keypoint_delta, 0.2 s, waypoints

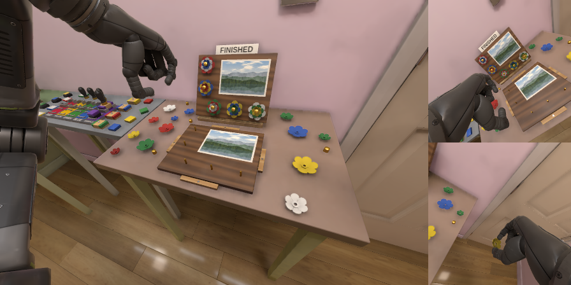R 362 146 168, 0 100 0, 52 0 85, 10, tips 15 30 124, 15 66 125, 7 44 70, -10 41 63, -21 40 57. L -120 119 297, 0 100 0, -43 0 -90, 24, tips 16 -20 106, 16 -74 108, 6 -44 74, -10 -40 66, -22 -39 60. Base. Head 20 26. Camera 1173, -7 67 74, 99 10 0

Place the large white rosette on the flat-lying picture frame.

R500501500502499503497499496t500502499i500499500m500500500r500500500l500500500 L493511519496499490503499509t499507503i499494503m500500500r500499500l500500500 B500500500 E499500
